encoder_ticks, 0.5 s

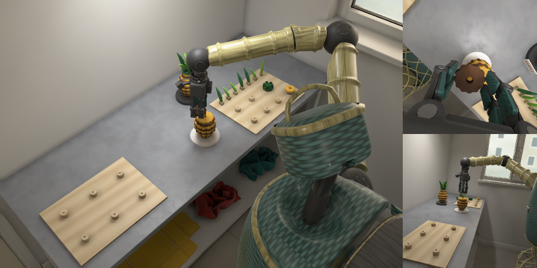R joints 125 47 60 110 -68 -79 16, 692 -210 979, 0 2 -100, 63 -78 -2, 57. Torso joints 532. Base. Camera -132 499 1997, 51 -45 -73, -66 -75 -1
3471,2584,2730,3297,1272,1146,2226,57,532,0,0,2048

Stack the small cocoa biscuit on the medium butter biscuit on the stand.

3476,2616,2719,3287,1260,1133,2188,54,532,0,0,2048
